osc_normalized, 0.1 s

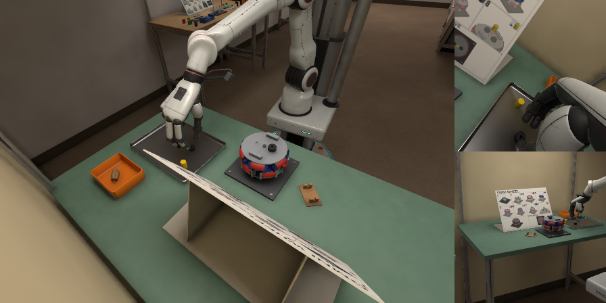R 664 -194 57, 0 0 -100, 99 -13 0, 34, tips 21 39 177, 33 94 178, 9 94 178, -14 57 94, -30 56 85. Camera 1068 231 555, -59 -40 -71, -52 85 -5

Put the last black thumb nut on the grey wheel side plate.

[0.000, 0.000, -0.037, 0.000, 0.000, 0.000, 0.53, 0.000, 0.000, 0.000, 0.000, 0.000, 0.000, 0.000, 0.000, 0.000, 0.000, 0.000, 0.000, 0.000, 0.000, 0.000]
